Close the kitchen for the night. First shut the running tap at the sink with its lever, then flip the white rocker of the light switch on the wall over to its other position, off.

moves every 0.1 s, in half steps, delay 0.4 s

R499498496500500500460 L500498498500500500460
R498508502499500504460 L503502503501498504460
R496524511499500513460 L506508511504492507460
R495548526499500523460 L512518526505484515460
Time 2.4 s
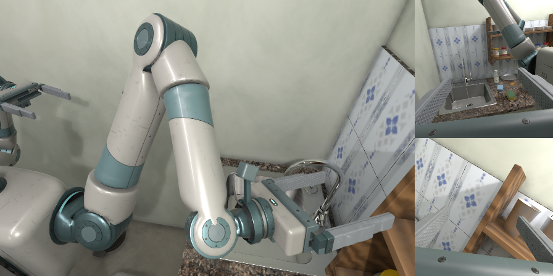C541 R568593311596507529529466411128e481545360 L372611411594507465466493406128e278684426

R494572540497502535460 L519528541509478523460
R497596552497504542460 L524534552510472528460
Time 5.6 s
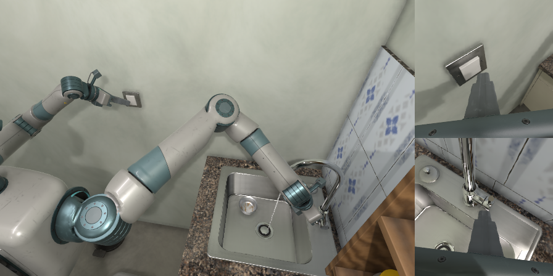C541 R607710368555582516528500404000e510608395 L406655484549564559577500436000e303660443

R495496497 L495496497
R495494497 L495494495
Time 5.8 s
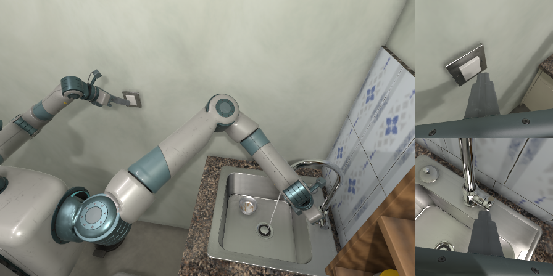C541 R607710368555582516528500404000e510607395 L406655484549564559577500436000e303660443

R495494497
hold
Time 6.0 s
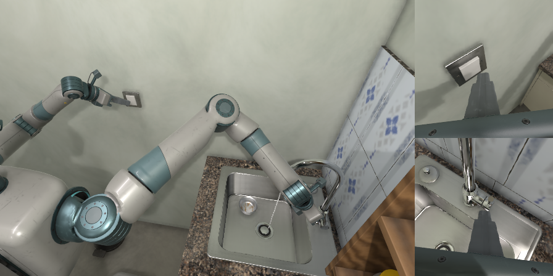C541 R607710368555582516528500404000e510607395 L406655484549564559577500436000e303660443

hold
hold
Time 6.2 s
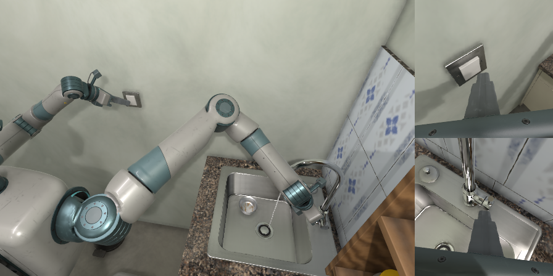C541 R607710368555582516528500404000e510607395 L406655484549564559577500436000e303660443

R511496496
R527494492
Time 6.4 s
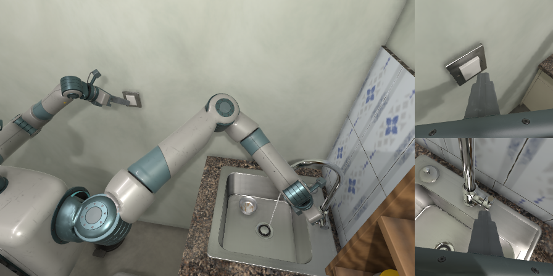C541 R607709368555582516528500404000e510607395 L406655484549564559577500436000e303659443

R541492489
R545492488 L497498497
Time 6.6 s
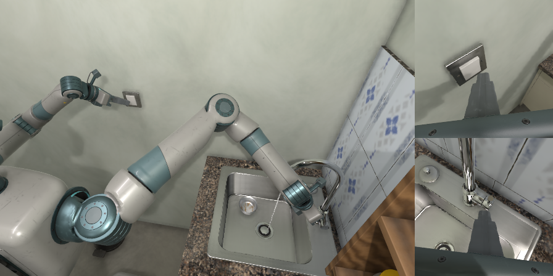C541 R607709368555582516528500404000e510607395 L406655484549564559577500436000e303659443

R543492491
R540492493
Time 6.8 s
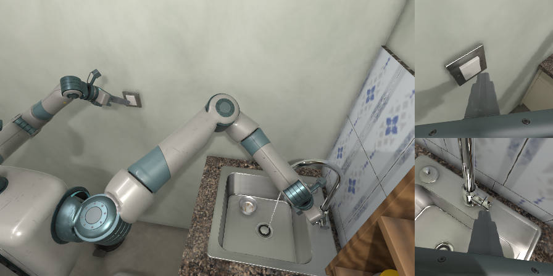C541 R608709368555582516528500404000e510607395 L406655484549564559577500436000e303659443

R530494496
hold
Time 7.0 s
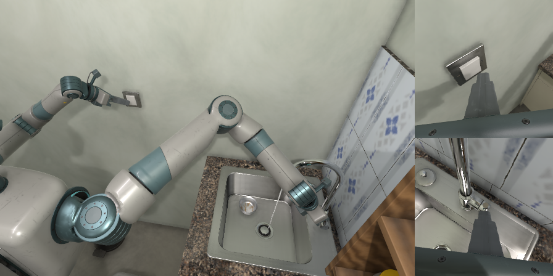C541 R612709367555582516528500404000e513608393 L406655484549564559577500436000e303659443

hold
hold
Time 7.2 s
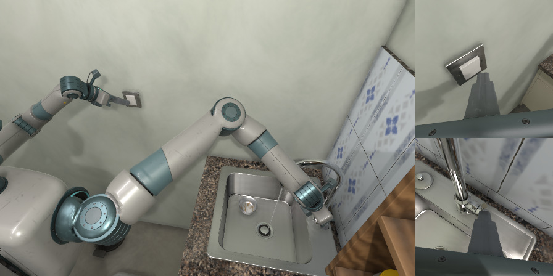C541 R615708366554582516529500404000e515608391 L406655484549564559577500436000e303659443

L500498498
hold
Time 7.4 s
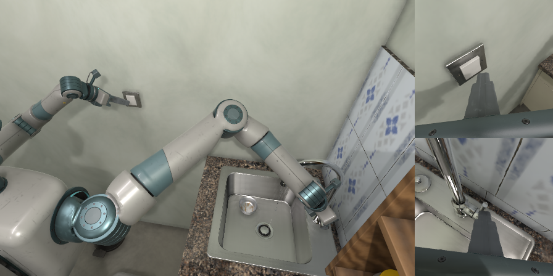C541 R617708366554583516529500404000e517609389 L406655484550564559577500436000e303659443

hold
R488492492 L502500510
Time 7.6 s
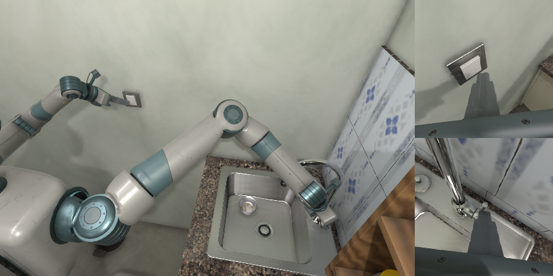C541 R617708366554583516529500404000e517609389 L406655484549564559577500436000e303659443

R468484484500500498540 L507504521
R436474471500500498540 L508504529
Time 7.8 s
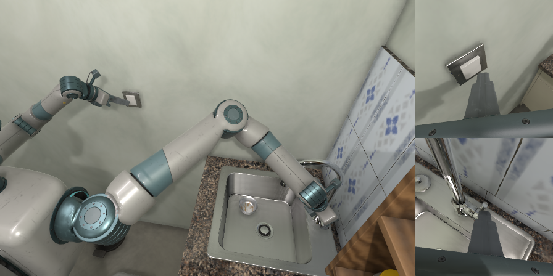C541 R617708366554583516529500404000e517609389 L406655484549564559577500436000e303659443

R412464462500500498540 L505504534
R394458453500500500540 L501502533
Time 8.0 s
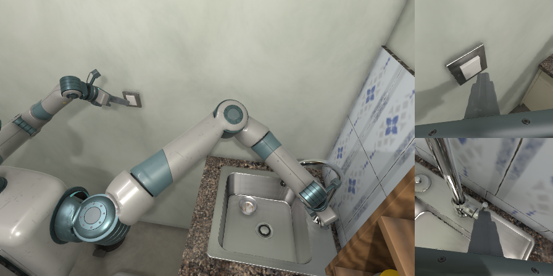C541 R617708366554583516529500404000e517609388 L406655484550564559577500436000e303659443

R389456452500500500540e455460526 L500500531
R396460453500500500540e458466523 L502498520
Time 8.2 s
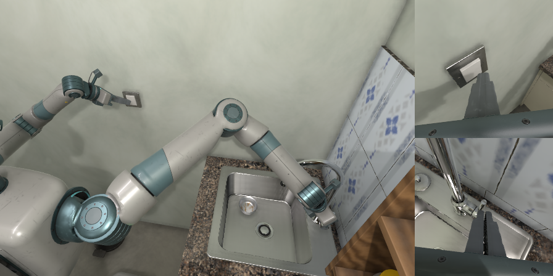C541 R615707364554582516529499404018e516608389 L407655486549564559577500436000e303659443

R407468459500500500540e463472520
R428474469500500502516e474478512 L500500508
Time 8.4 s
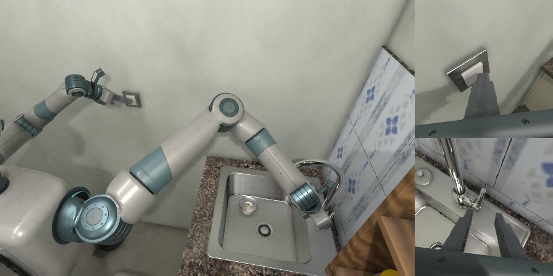C541 R605703360555582516529499404073e511602392 L408656490549564559577500436000e304660444

R446482479e481482508
R469488488
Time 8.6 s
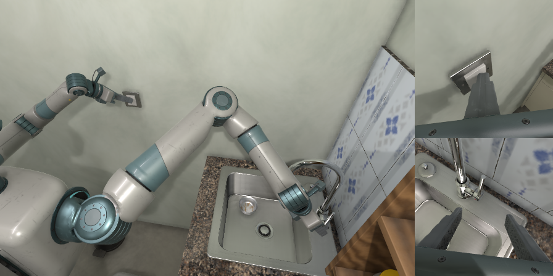C541 R598701357555582516529499404097e509600393 L408656491550564559576500435000e304659444

hold
hold
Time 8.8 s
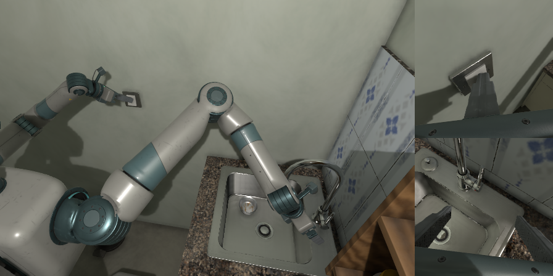C541 R590698354555582516529499404128e506598395 L408656492550564559576500435000e304659444

R498498498
hold
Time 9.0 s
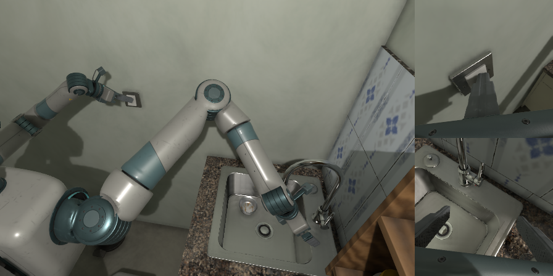C541 R586696352555582516529500404128e504596396 L408656492550564559576500435000e304659444

hold
hold
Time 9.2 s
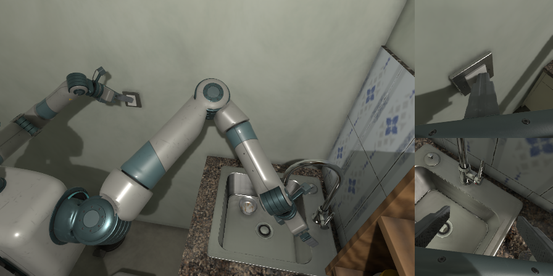C541 R585696352555582516529500404128e503595396 L408656492549564559576500435000e304659444

hold
R500500502
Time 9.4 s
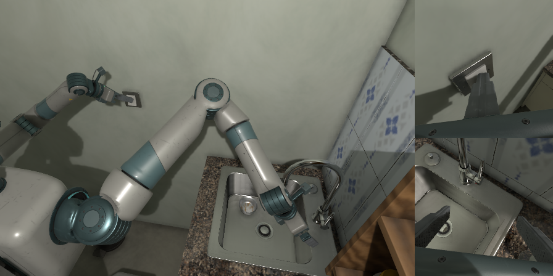C541 R585696352555582516529500404128e504595396 L408656492549564559576500436000e304659444

hold
hold
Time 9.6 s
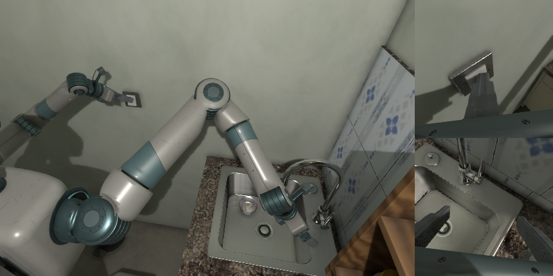C541 R585696351554582516529500404128e504595396 L408656492549564559576500436000e304659444

hold
hold
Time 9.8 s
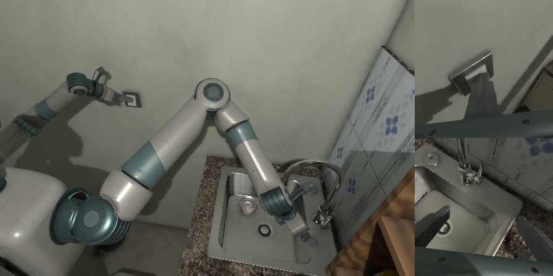C541 R585696352554582516529500404128e504595396 L408656492549564559576500436000e304659444

L492496491
L484492473500500500540
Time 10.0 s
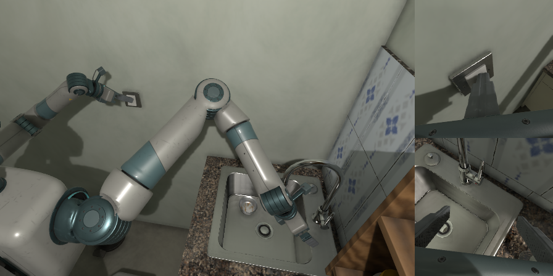C541 R586696352554582516529500404128e504595396 L408656492549564559576500436000e304659444

L472486445500500500540
R495496497 L455480424502498500540
